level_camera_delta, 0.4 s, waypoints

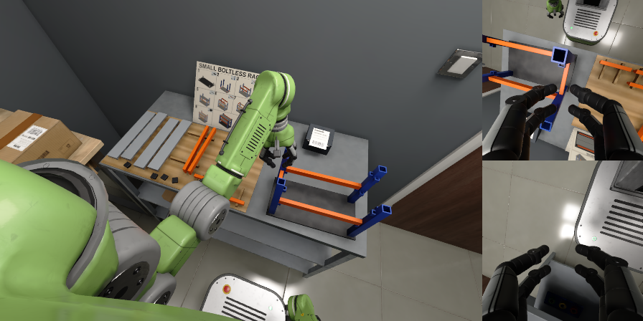R 249 1108 -29, 19 98 -8, -98 19 2, 40, tips 18 -28 147, 18 28 147, -18 28 147, -18 -28 147. L 120 540 381, 19 98 -7, -97 19 11, 19, tips 18 18 146, 18 -17 146, -18 -17 146, -18 17 146. Base. Head 20 55. Camera 1624, 0 82 57, 100 0 0

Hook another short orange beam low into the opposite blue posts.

R500500500500500500501t500500500i500500500m500500500r500500500 L427575500486432522504t500501501i500497501m500499501r500501501 B500500500
